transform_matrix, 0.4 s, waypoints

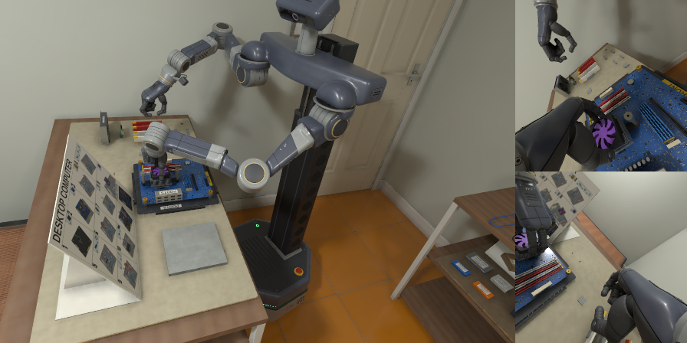R 432 -355 182, 0 0 -100, 100 0 0, 9, tips 17 30 107, 18 65 108, 7 43 74, -10 41 66, -21 39 59. L 507 -119 96, 0 0 -100, 26 97 0, 55, tips 14 -11 124, 24 -81 125, 6 -81 126, -10 -43 56, -22 -42 51. Base. Camera 835 772 797, -54 -61 -58, -80 58 14
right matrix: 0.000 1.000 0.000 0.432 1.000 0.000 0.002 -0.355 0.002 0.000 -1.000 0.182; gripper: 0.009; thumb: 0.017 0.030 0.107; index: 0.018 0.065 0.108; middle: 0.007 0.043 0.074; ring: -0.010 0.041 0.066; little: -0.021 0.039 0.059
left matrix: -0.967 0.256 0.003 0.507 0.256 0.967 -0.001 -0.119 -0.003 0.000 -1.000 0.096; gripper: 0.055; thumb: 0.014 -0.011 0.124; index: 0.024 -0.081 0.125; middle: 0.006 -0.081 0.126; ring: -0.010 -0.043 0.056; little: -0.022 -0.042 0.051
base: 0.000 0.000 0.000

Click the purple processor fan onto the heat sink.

right matrix: 0.001 1.000 0.000 0.432 1.000 -0.001 0.002 -0.355 0.002 0.000 -1.000 0.182; little: -0.022 0.039 0.058
left matrix: -0.967 0.253 0.005 0.508 0.253 0.967 -0.001 -0.118 -0.005 0.000 -1.000 0.097; gripper: 0.070; thumb: 0.014 -0.001 0.123; index: 0.024 -0.090 0.125; middle: 0.006 -0.090 0.126; ring: -0.010 -0.042 0.058; little: -0.022 -0.041 0.052
